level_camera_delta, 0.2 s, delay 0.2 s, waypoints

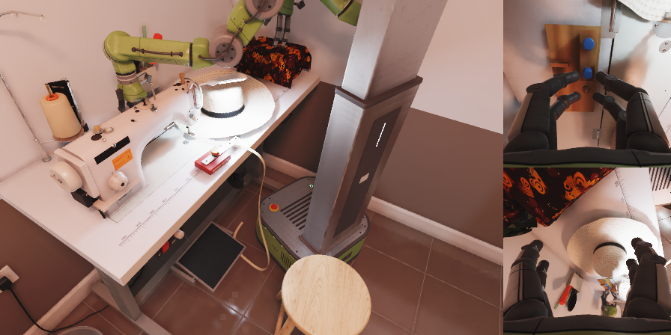R 86 447 1242, -33 94 9, 42 23 -88, 126, tips 18 -74 147, 18 74 147, -18 74 147, -18 -74 147. L -368 628 897, 1 100 0, 85 -1 -53, 22, tips 19 19 146, 18 -19 145, -18 -18 145, -18 18 146. Base. Camera 1455, 2 68 73, 100 -3 0

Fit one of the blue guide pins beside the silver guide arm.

R501500500r500500500 L500516500500499501495t500499500i500501501m500501500r500499500 B500500500
